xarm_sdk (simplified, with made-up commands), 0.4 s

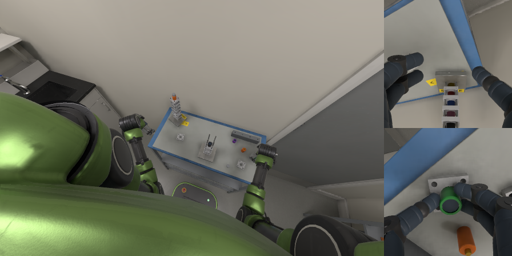R 489 -299 43, -2 2 -100, -84 54 3, 17, tips 0 -17 145, 12 15 146, -12 19 147. L 384 431 183, 26 -16 -95, 50 86 0, 58, tips 0 38 145, 12 -37 146, -12 -37 147. Base. Camera 95 23 910, 46 17 -87, 34 -94 0
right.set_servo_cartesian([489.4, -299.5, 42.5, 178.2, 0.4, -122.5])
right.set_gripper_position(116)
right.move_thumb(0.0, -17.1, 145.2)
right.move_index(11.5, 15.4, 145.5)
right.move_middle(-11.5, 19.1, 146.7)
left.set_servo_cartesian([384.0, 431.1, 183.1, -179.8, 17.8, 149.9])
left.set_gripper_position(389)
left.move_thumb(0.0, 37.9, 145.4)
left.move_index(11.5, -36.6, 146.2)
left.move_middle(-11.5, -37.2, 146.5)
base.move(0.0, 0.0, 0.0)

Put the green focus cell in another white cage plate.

right.set_servo_cartesian([489.2, -299.6, 40.1, 178.2, 0.4, -122.5])
right.set_gripper_position(104)
right.move_middle(-11.5, 18.6, 146.7)
left.set_servo_cartesian([383.9, 431.2, 183.2, -179.8, 17.8, 149.9])
left.set_gripper_position(391)
left.move_thumb(0.0, 38.2, 145.4)
left.move_index(11.5, -36.7, 146.2)
left.move_middle(-11.5, -37.0, 146.2)
